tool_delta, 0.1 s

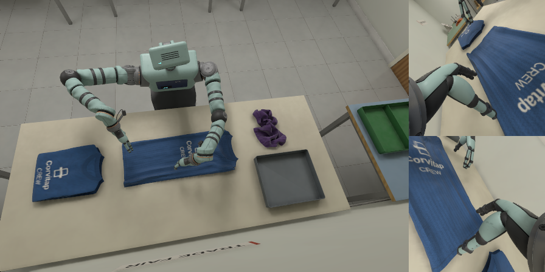R -349 1046 403, 0 100 -1, 55 -1 -84, 81, tips 12 -10 103, 17 85 105, 3 89 105. L -37 1085 297, 0 100 0, 98 0 21, 81, tips 13 10 103, 17 -89 104, 4 -89 106. Base. Camera 1202, 6 92 40, 100 -6 0

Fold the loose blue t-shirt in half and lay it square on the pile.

R503495499501501499500t500499500i500503499m500500500 L500491501500500505499t500500500i500500501m500501500 B500500500
